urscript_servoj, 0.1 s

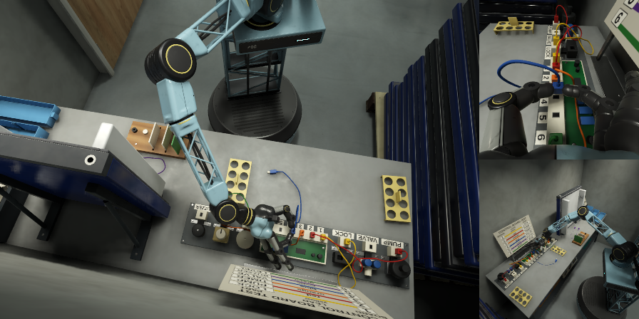R joints 47 75 48 80 22 42 -22, 883 -30 87, 32 81 -50, 93 -38 -1, 13, tips 0 -21 157, 30 119 161, 0 15 160, -30 125 156. Torso joints 464. Base. Camera 993 -209 1140, -36 3 -93, 15 99 -3
servoj([0.8168, 1.3123, 0.8306, 1.3938, 0.3785, 0.7322, -0.3919])
rq_move(233)
set_thumb([0.000, -0.021, 0.157])
set_index([0.030, 0.119, 0.161])
set_middle([0.000, 0.015, 0.160])
set_ring([-0.030, 0.125, 0.156])
set_torso([0.464])
set_base([0.000, 0.000, 0.0000])

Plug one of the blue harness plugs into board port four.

servoj([0.8271, 1.3168, 0.8335, 1.4094, 0.3842, 0.7084, -0.3986])
rq_move(255)
set_thumb([0.000, -0.004, 0.147])
set_middle([0.000, -0.012, 0.141])
set_ring([-0.030, 0.126, 0.155])
